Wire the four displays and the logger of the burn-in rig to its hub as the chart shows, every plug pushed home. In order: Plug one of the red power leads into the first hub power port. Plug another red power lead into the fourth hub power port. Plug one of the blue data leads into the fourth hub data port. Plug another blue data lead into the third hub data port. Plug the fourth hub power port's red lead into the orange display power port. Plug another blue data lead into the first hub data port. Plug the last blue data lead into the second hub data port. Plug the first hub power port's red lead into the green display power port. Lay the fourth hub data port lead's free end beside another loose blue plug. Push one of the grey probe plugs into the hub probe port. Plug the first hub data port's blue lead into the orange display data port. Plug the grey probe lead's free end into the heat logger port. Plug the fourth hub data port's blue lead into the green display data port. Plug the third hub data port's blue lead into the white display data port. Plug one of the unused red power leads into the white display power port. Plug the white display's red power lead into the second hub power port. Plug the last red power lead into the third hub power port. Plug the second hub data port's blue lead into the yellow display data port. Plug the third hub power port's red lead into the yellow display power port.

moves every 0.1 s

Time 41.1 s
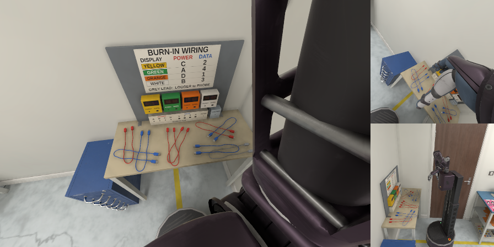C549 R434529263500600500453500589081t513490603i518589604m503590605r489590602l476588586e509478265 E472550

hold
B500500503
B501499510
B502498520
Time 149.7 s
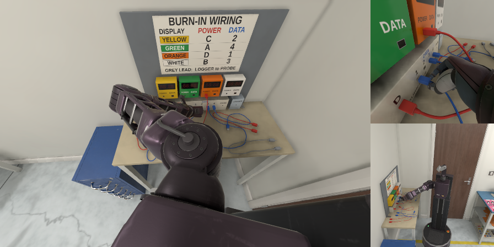C552 R517640387496577564600500507000t506531603i514549605m505537557r492534551l483533546e452567328 E422552

Rt508521492i503479491m500500498r500500498
Rt509520492i504481491m500500498r500501498l500501498
R498500505t509519493i504481492m500500498
Rt509516494i503484493
R498500506t509515495i503485494m500501498r500501499l500501499
R497500507
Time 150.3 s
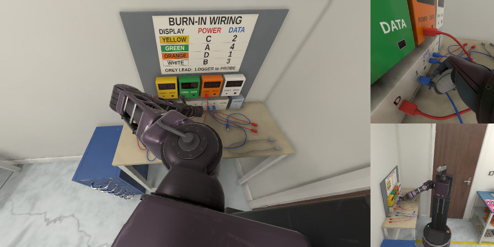C552 R518640387496577564600500507000t505531603i513549605m506537553r492535548l482534544e452567328 E422552

R497500508
Rr499501499l500501499
R497501509t509516495i503484493
R497501508i503482493
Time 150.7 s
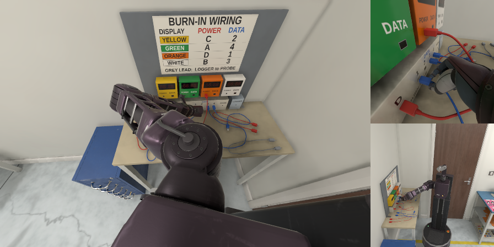C552 R517640388496577564600500507000t504532603i514550605m506538552r491536547l482535543e452566329 E422552

Rt510517494
Rt511517494i500481492
Rt510516495i497482492
R497501508t510514496i498483493
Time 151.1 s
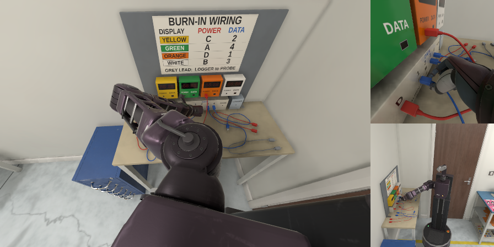C552 R517639388496577564600500507000t502532602i514550605m506538552r491536547l482535542e452566329 E422552

R497501507t511513497i501484494
R496501507t512512497i502486494
R495501508t512511498i501487495
Rt513509499i502489496
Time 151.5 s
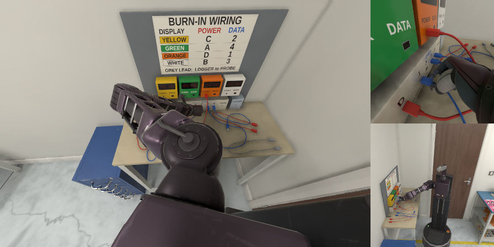C552 R517639389496577564600500507000t501532602i513551605m506538552r491536547l482535542e452566329 E422552

R496501508i502487496
Rt513511498i503486496
hold
Rt512510498i502487496
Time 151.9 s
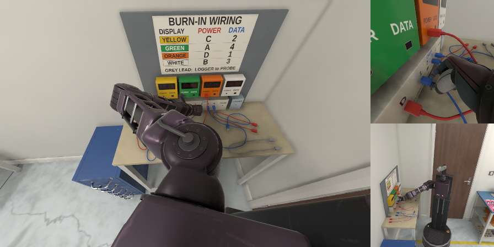C552 R517639389496577564600500507000t501532602i514551606m506538552r491536547l482535542e452566329 E422552

R498501504t512507499i501489496m500499501r500500501l500500501
R499500501500500500500t512499501i500497498m500499504
R499500500t511491502i499506499m500498507r500499505l501497505
R499499500t510489502i498508500m500499508r500498507l501498506
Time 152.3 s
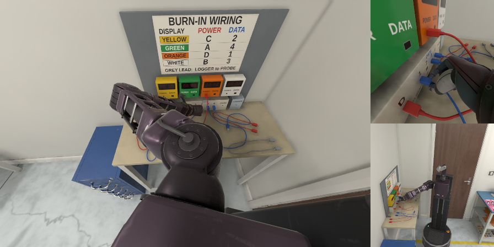C552 R517639388496577563600499506002t503530603i514551605m506537556r491535549l482534544e452566328 E422552

R499492498t511488502i498509500
R499482494t512489501i499504500m500501503r500499504l500500503
R500469489t503497500i500501500e495468502
R500457491
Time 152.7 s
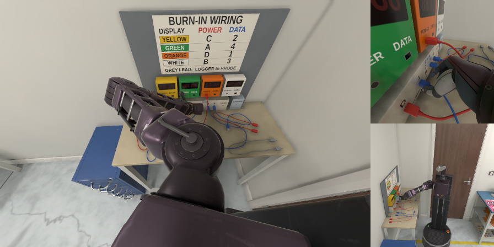C552 R517632386496577564600500507018t515518604i512559605m506537562r491533555l482533550e451558328 E422552

R491458491t498502500
R477467489
R463484485501501500500
R454500481501502500500
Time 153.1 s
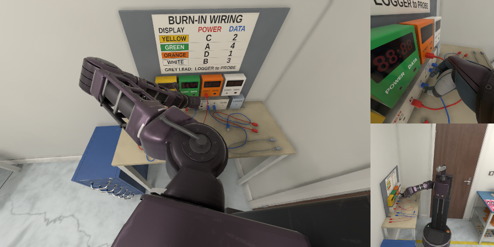C552 R508618382496577564600500506016t513520604i512559605m506537562r491533555l482533550e444545321 E422552

R449509479500503500500
R448511479
R449511479500502500500
R450511479500502500500
